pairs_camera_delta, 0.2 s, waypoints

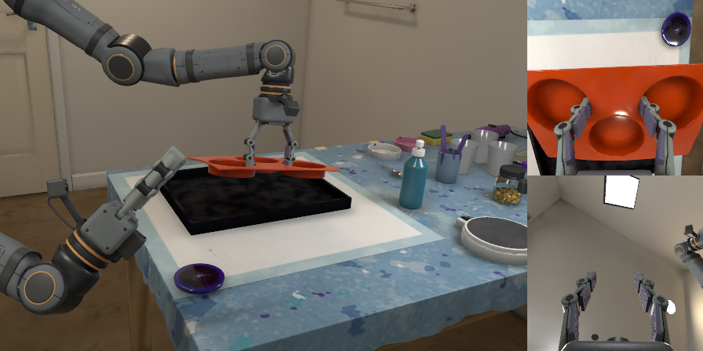R -124 -19 718, 67 -73 11, -14 2 99, 64. L 11 -18 1117, -8 99 15, -91 -1 -41, 74. Camera 531, 5 -93 -37

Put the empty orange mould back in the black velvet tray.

R: position x=+0 y=+0 z=+0 rotation rx=+0.0 ry=+0.1 rz=+0.0 | L: position x=-6 y=-3 z=+69 rotation rx=+5.2 ry=-1.0 rz=-1.0 grip=-9
